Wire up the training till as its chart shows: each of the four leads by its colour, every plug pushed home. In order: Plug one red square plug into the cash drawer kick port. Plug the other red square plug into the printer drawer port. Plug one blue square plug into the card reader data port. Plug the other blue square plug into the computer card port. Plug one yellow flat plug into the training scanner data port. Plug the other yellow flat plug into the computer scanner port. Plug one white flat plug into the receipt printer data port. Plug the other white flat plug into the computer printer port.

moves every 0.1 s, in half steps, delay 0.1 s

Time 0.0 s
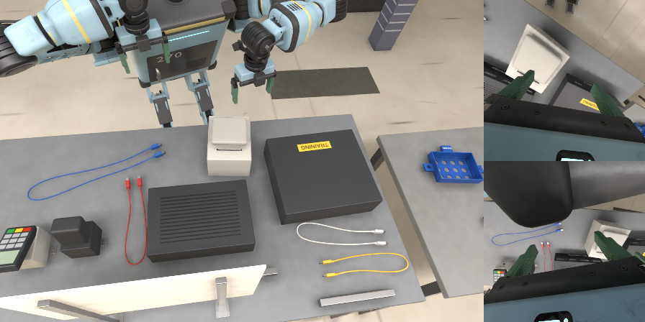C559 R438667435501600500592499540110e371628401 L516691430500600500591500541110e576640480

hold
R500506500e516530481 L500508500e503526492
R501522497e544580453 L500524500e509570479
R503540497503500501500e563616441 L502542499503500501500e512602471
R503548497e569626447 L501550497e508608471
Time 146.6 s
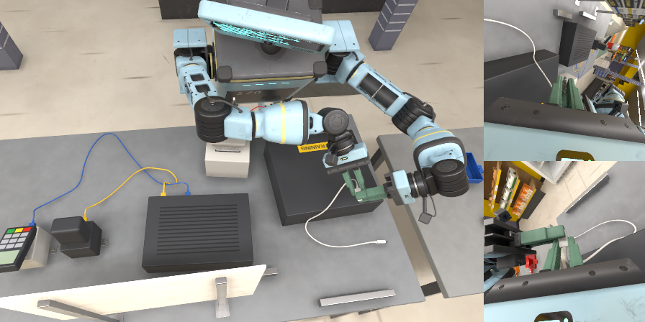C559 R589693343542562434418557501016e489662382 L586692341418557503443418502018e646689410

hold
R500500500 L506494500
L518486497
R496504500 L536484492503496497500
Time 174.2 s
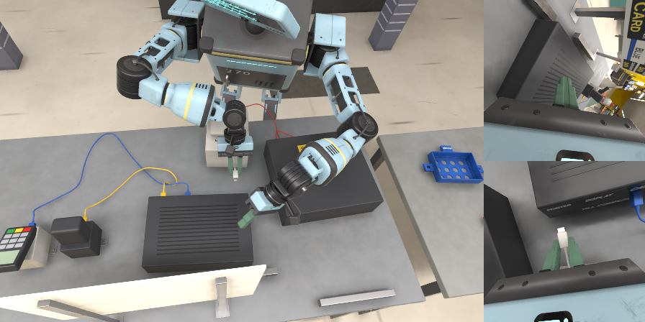C559 R504733379502590456400500495016e430667422 L506719329439571464439429463000e597694399

L497522493
L500508500500498500500
hold
L500500500
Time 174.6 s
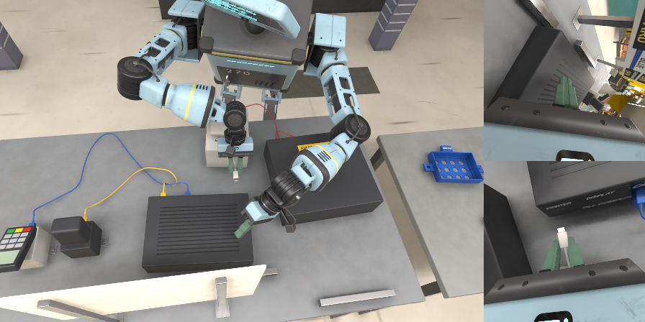C559 R504733379502590456400500495016e430667422 L505724326441571462441429462000e594696399

R501500497 L499502498
R501508491 L497514497
R500518483 L496526495
R499530470 L496534495e496510501
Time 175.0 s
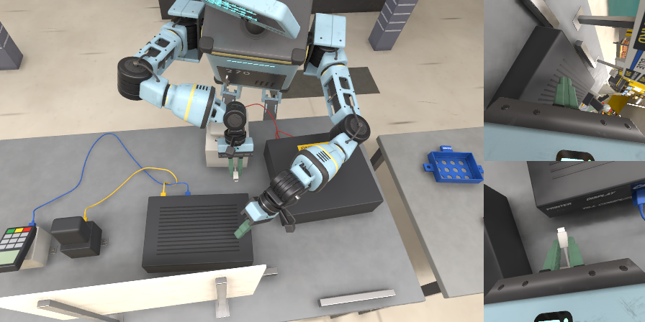C559 R504734378502590456400500495016e431668422 L505725325441571462441429461000e594697399

R499536464 L497534497
R499534470 L499530498
R499524477e509508494 L500534500
R499514486499502498500 L500536500
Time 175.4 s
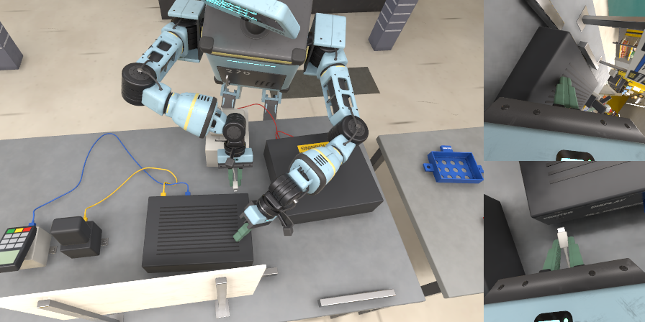C559 R504740372502590456400500495016e433672421 L504729325440570461441428462000e594698399

R499504492
hold
hold
hold
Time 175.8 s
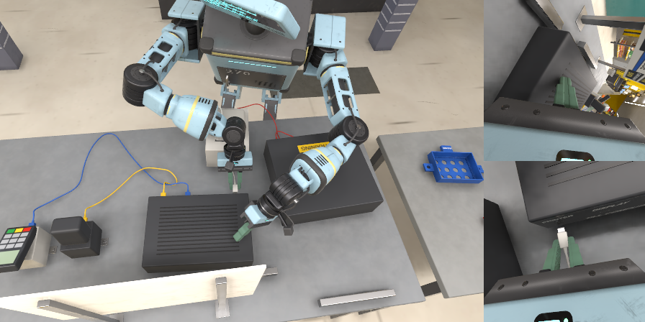C559 R503742370502590456400500496016e433673420 L504729325439569460442427463000e594699399

hold
R499504496
R500504494
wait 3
R500504489
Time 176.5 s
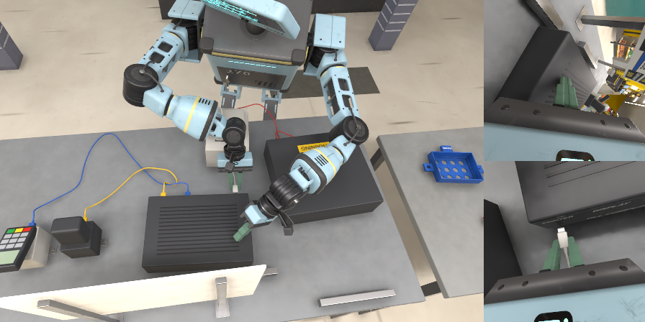C559 R504742370502590456400500496016e433673420 L504729325439569460442427463000e594700399

R499504481
R500502478
R500502478
R501502480500498500500
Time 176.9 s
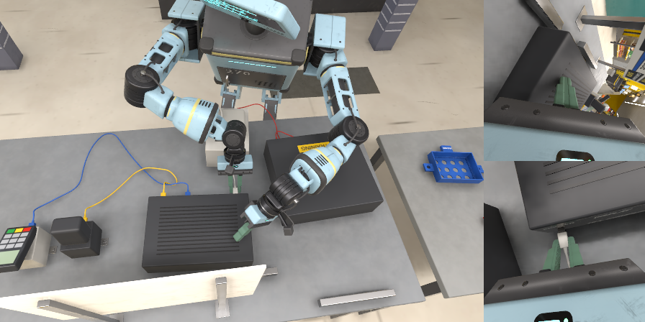C559 R504742368502590457400500496016e434673420 L504729325439569460442427463000e594700399

R500498472
R500500468
R501500459
R500500466
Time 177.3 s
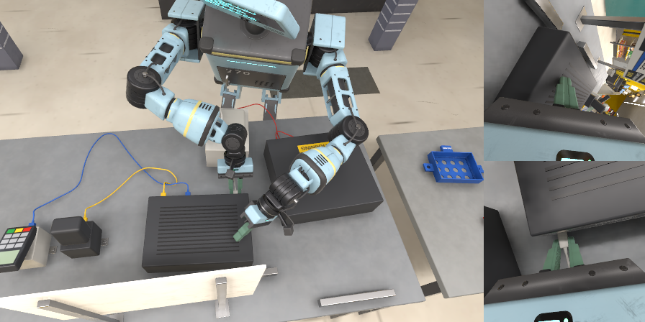C559 R504743365502591458400500495016e435674419 L504729324439568460442427463000e594700399

R498500468
hold
hold
hold
R497500488
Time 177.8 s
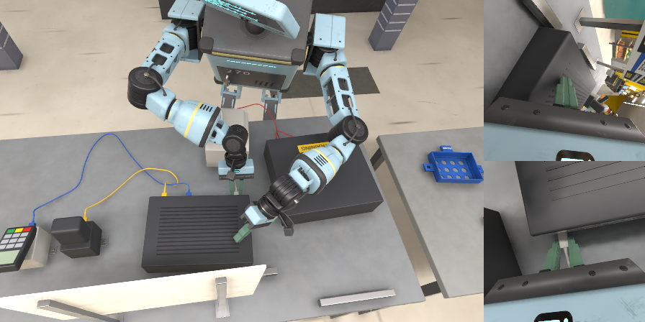C559 R504743364502591459400500495016e436675419 L504729324439568459443427463000e594700399

R497500499
R499500503
hold
hold
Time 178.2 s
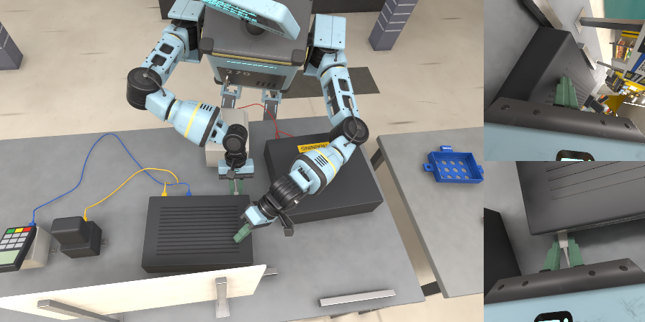C559 R504743364502590456400500495016e436675419 L504729324439568459443427463000e594700399

R500500500500500500518
R499500498
hold
L498534507
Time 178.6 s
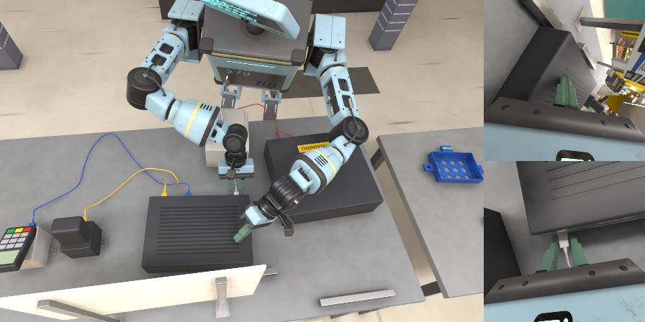C559 R504743364502590456400500495031e436675419 L504729324439568459443427463000e594700399

R499488503 L498522507
R497472508 L498506507
R497454514 L503480514
R494442522e487460511 L511454523e522470502
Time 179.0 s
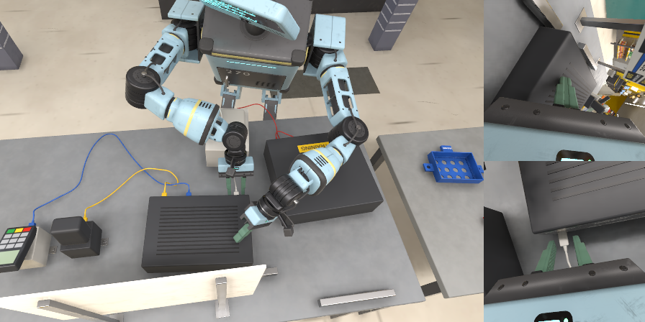C559 R504740365502590456400500495034e435673420 L504729324440569460442428462000e594699399

R481436533 L529438540
R467436541501500502516 L545444560500500500540
R448440548 L555456575500500500540
R433440554 L561454584501502502540
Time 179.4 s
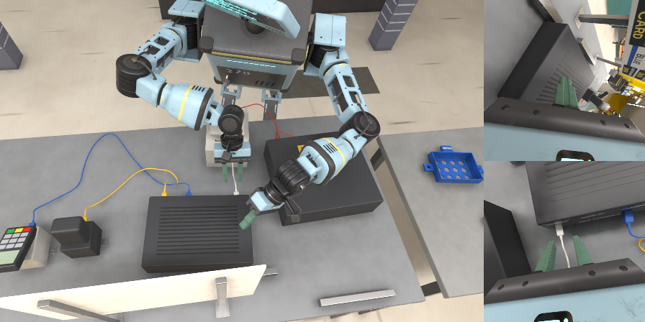C559 R500727372502590456400500495041e429664424 L510719333441571461441429462002e604694400

R421442561e417466558 L565458590502502499534
R416444565e415468568 L567460594502500499500
R417446563e421476572 L563460589
R426452557 L556466577e570480541
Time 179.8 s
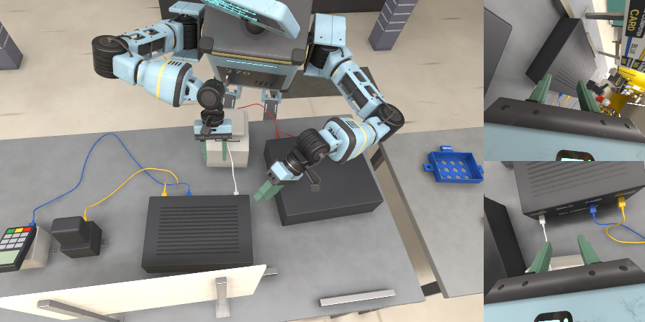C559 R485714385503590456400500495050e412657436 L524709351441570461441429462050e623691407

R445466541 L542476557
R465480525 L525484535
R483492511 L510494515
hold
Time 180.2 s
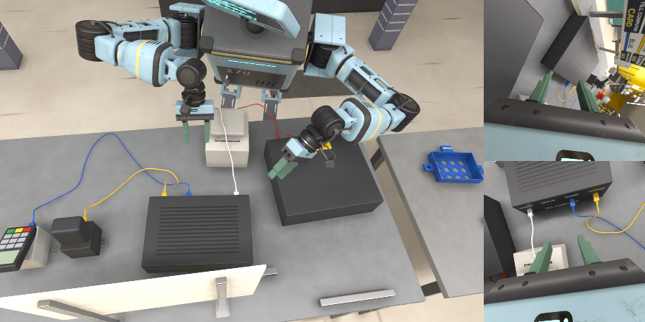C559 R473706394503590456400501495050e400655447 L533704364441570461441429462050e634688414

hold
hold
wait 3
R501500502
hold
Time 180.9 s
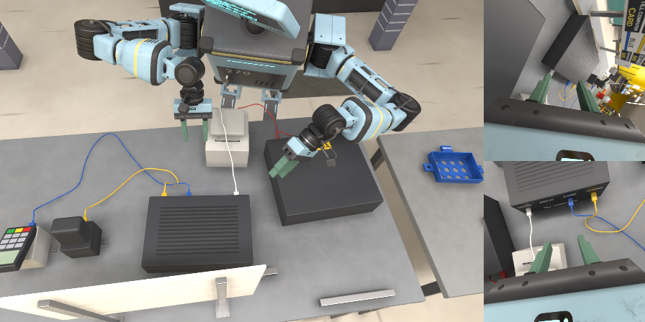C559 R472705395502590457400500495050e400655448 L533703364441571461441429462050e635688414

hold
hold
hold
hold
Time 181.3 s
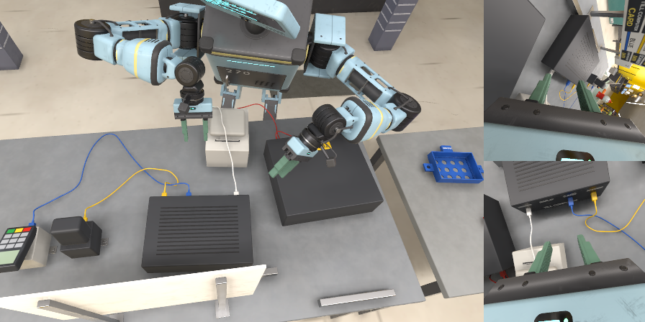C559 R472705395502590457400500495050e400655448 L533703364441571461441429462050e635688414

hold
hold
hold
hold
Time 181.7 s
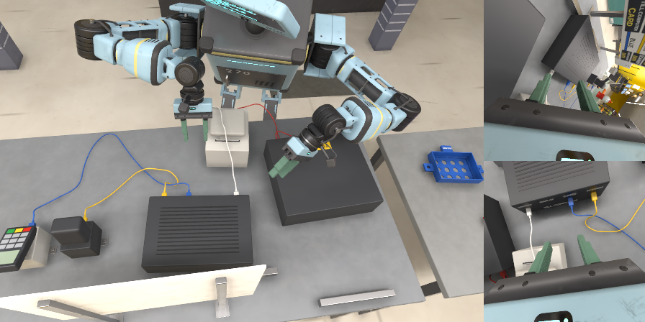C559 R472705395502590457400500495050e400655448 L533703364441571461441429462050e635688414

done
